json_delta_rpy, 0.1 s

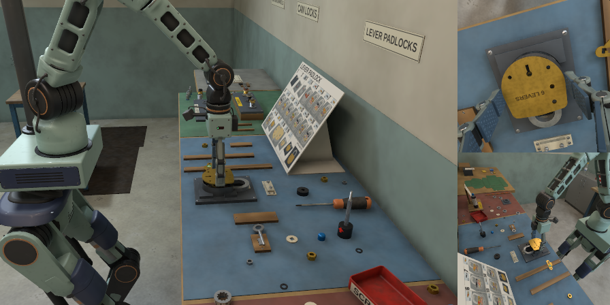R 455 -65 67, 0 0 -100, -2 100 0, 89. Base. Camera 362 -1042 590, 11 90 -43, 99 -12 1

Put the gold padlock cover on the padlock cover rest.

{"arm": {"position": {"x": 5.1, "y": -13.6, "z": 2.5}, "grip": 0.61}}
